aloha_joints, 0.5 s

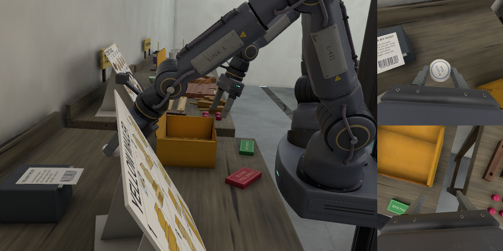R joints -41 8 -29 130 -27 30 3, 380 -160 97, 32 10 -94, 46 -89 6, 81. L joints 6 25 -5 102 0 14 -29, 580 280 98, 60 -13 -79, -21 -98 0, 57. Torso joints 417. Base. Camera 284 1014 394, 16 -94 -29, -98 -18 5
[0.112, 0.434, -0.091, 1.787, -0.004, 0.250, -0.503, 0.51, -0.713, 0.140, -0.510, 2.272, -0.478, 0.515, 0.058, 0.74, 0.417, 0.000, 0.000, 0.000]

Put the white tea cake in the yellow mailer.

[0.154, 0.126, -0.034, 2.127, -0.014, 0.241, -0.552, 0.47, -0.712, 0.142, -0.510, 2.271, -0.477, 0.514, 0.057, 0.74, 0.417, 0.000, 0.000, 0.000]
